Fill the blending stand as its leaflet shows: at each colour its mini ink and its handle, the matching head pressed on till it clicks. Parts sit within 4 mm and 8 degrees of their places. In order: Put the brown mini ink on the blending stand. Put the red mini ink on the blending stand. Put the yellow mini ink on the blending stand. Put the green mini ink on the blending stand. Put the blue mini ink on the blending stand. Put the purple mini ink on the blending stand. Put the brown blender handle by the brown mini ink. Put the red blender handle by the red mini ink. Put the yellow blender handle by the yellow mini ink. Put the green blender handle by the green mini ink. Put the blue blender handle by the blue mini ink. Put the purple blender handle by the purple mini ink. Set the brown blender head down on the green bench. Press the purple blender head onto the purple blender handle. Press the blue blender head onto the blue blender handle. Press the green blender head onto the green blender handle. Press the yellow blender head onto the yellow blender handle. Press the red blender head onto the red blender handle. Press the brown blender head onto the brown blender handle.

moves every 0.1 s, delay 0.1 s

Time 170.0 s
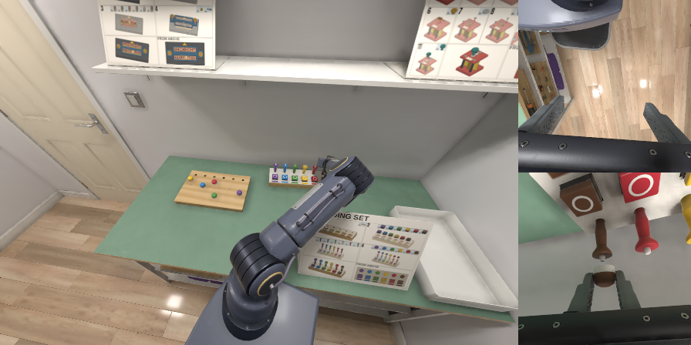C546 R599671435527560575406500534029e564589331 L410628211500600500461500408110e460538159 E433546

R499504499
R499505499
R500504499
R500506498
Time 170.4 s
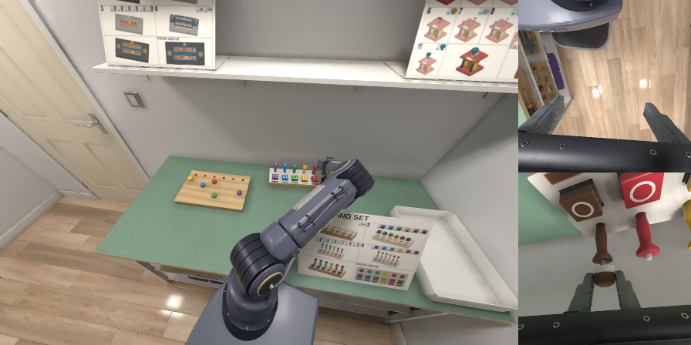C546 R599673435527559576406500534029e565591331 L410628211500600500461500408110e460538159 E433546

R499508499
R499510499
R499512498
R499514498
